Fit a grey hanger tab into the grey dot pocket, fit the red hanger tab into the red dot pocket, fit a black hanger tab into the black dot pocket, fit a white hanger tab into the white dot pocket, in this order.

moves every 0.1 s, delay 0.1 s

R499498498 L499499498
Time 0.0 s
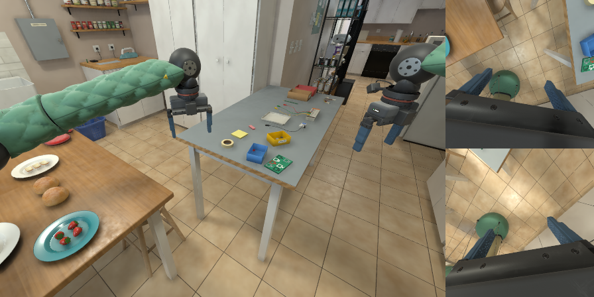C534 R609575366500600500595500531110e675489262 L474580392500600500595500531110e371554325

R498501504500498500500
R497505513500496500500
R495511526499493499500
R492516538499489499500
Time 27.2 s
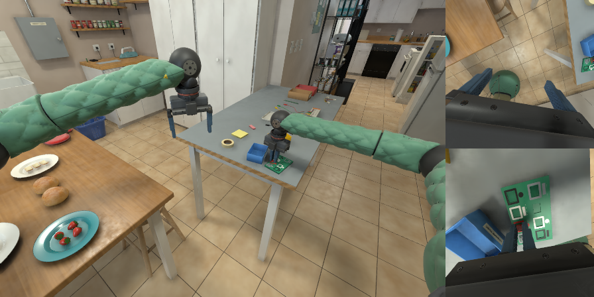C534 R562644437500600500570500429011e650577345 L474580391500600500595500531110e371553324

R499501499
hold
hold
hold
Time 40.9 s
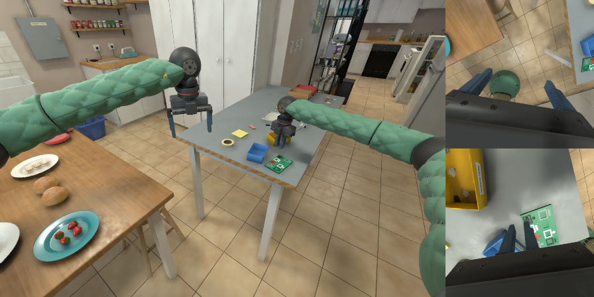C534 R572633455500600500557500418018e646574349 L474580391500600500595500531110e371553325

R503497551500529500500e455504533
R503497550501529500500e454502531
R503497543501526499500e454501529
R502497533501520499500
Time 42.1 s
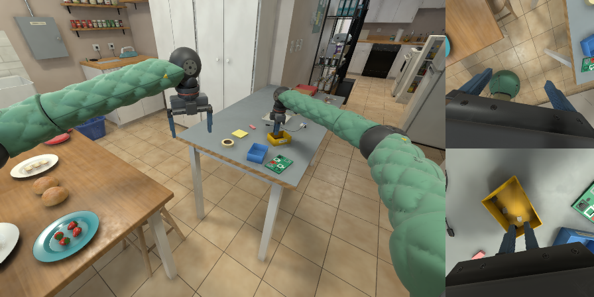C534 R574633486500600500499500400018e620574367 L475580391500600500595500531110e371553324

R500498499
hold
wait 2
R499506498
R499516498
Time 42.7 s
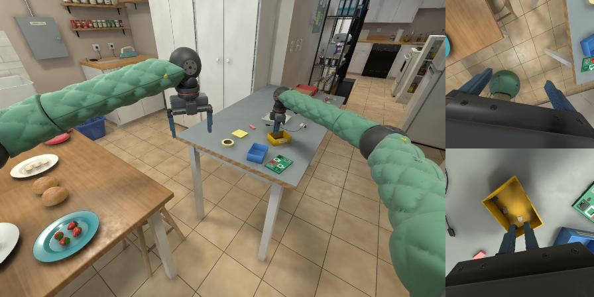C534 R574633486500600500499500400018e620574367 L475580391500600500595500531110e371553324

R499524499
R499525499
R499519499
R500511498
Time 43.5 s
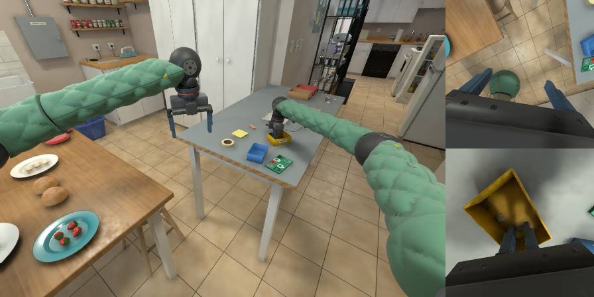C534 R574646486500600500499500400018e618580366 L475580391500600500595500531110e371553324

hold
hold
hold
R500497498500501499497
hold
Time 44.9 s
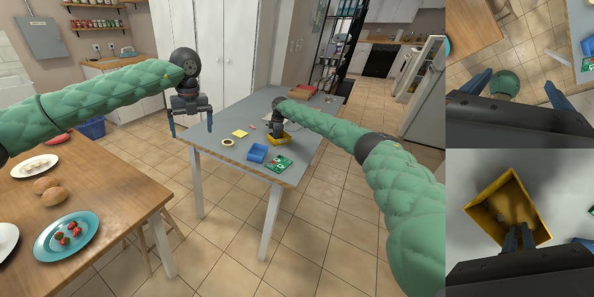C534 R574646486500600500498500400011e618580367 L475580391500600500595500531110e371553324

R499479499e489493506
R499467498e491490506
R499464495500499500500e494489504
R498469488500496500500
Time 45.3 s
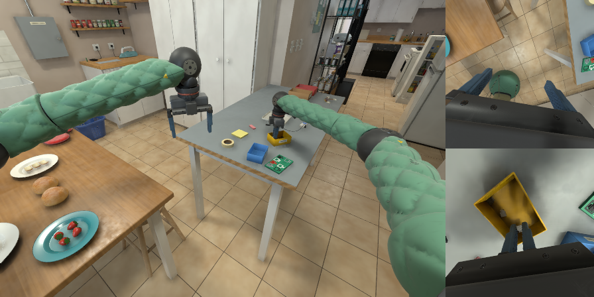C534 R574639486500600500498500400011e619577367 L475580391500600500595500531110e371553324

R498481479500492500500
R497492466500487500500
R496496455500483500500
R495498449500480500500
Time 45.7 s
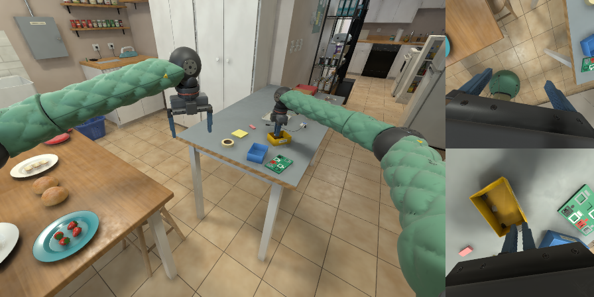C534 R573631478500600500509500400011e628574362 L475580391500600500595500531110e371553324

R495498445500478500500e530500479
R495499444499478500500
R494498445499479501500
R494499444499478501500
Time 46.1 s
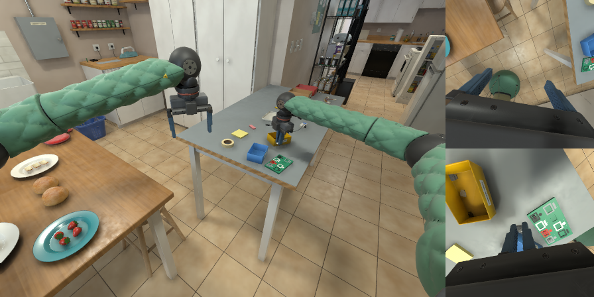C534 R571631455501600501541501409011e643573352 L474580391500600500595500531110e371553324

R495500446499479500500
R496508453499482500500
R496516463499485500500
R497522475499490500500e504505495
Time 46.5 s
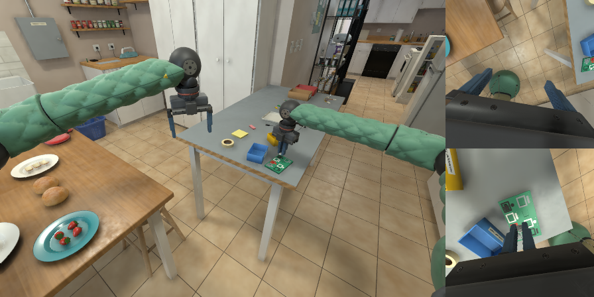C534 R570632437500600501562501422011e655573341 L474580391500600500595500531110e371553325

R498523486499495500500
R499517494
R499510498
R499504499
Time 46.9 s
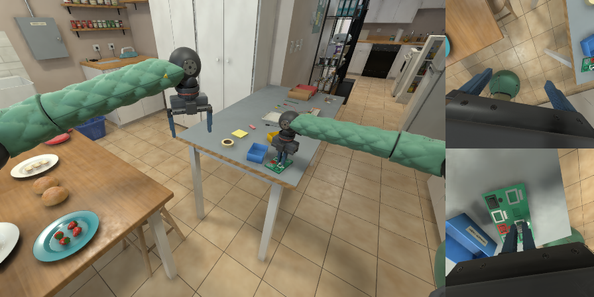C534 R569642430500600500570500428011e657574339 L474580392500600500595500531110e371553324

R499501498
hold
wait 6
R500500499
R500502499
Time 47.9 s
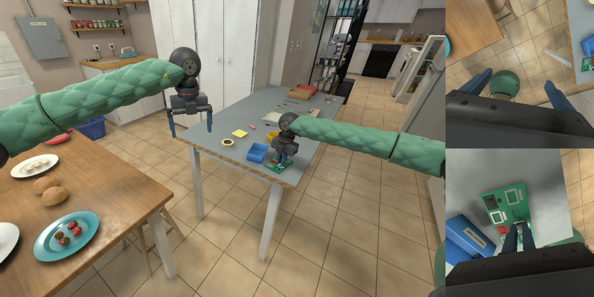C534 R569643430500600500570500428011e657574339 L474580391500600500595500531110e371553324

R499502499500499500500
R499501499
R499500499
hold
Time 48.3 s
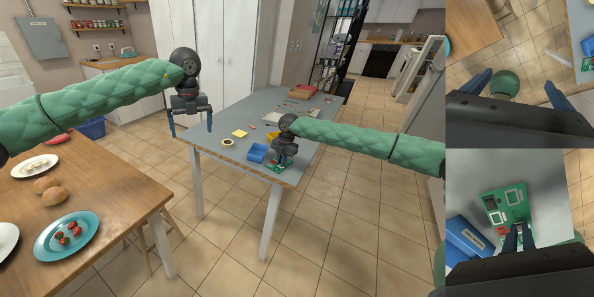C534 R569644430500600500570500429011e657575339 L474580391500600500595500531110e371553324

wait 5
R500498499501500500507
hold
hold
hold
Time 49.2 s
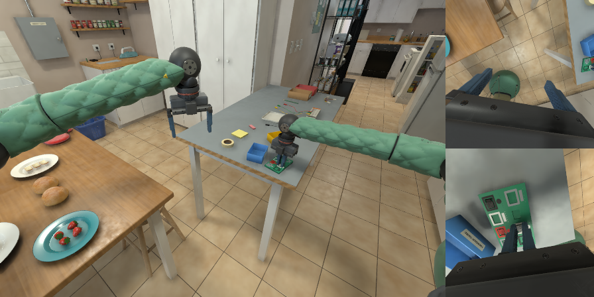C534 R570644430500600500570500429012e657575338 L474580391500600500595500531110e371553324

hold
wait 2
R499490498
R499480498
R497467499
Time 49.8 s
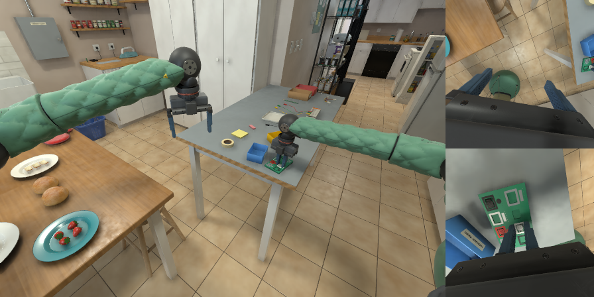C534 R570644430500600500570500429018e657575338 L474580391500600500595500531110e371553324

R495458498
R491454498e493491509
R488454498500500500540e491491511
R487464497499500500540e490492512
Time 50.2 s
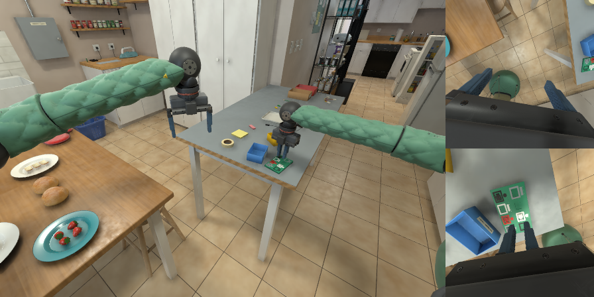C534 R568629429500600501570500429018e657571339 L474580391500600500595500531110e371553324

R490475497499500500540e490498511
R494485498500500500540e493499508
R497491499500500500540e494502506
R498495499500500500529e494502506
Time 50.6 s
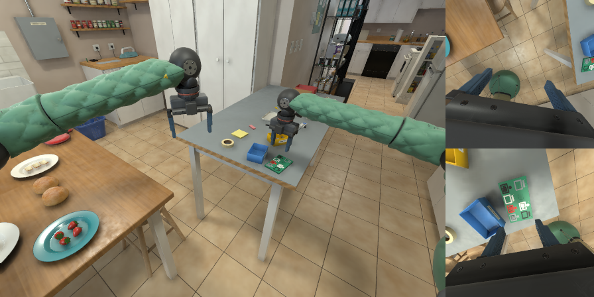C534 R564618429500600500570500429071e656568341 L474580392500600500595500531110e371553325

R498496499
hold
hold
hold
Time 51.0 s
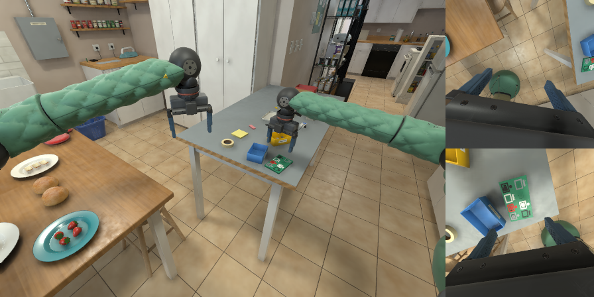C534 R563617429500600500570500429100e655568342 L474580391500600500595500531110e371553324

hold
hold
hold
hold
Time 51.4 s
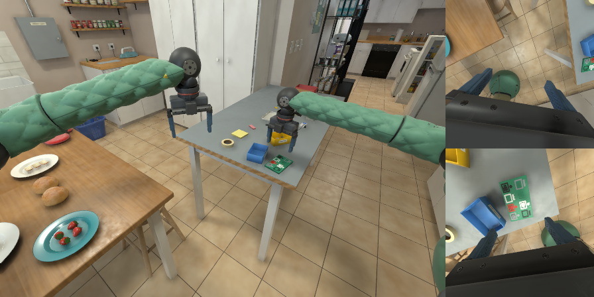C534 R563617429500600500570500429100e655568342 L474580391500600500595500531110e371553324

hold
hold
hold
hold
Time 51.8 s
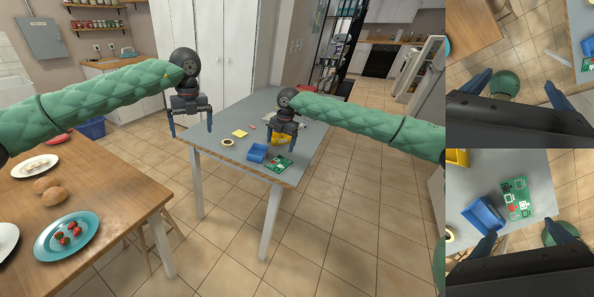C534 R563617429500600500570500429100e655568342 L474580391500600500595500531110e371553324

done
